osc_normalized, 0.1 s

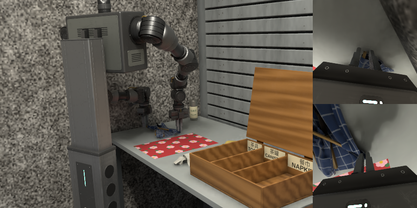R 536 -78 28, 4 4 -100, 82 -58 1, 7. L 485 140 41, 0 0 -100, 98 20 0, 25. Base. Camera -1256 -1229 639, 79 58 -21, 58 -81 -6

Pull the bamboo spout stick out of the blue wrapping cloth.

[0.000, 0.000, 0.000, 0.000, 0.000, 0.000, 0.87, -0.002, 0.004, -0.048, -0.007, -0.001, 0.016, 0.54, 0.000, 0.000, 0.000]
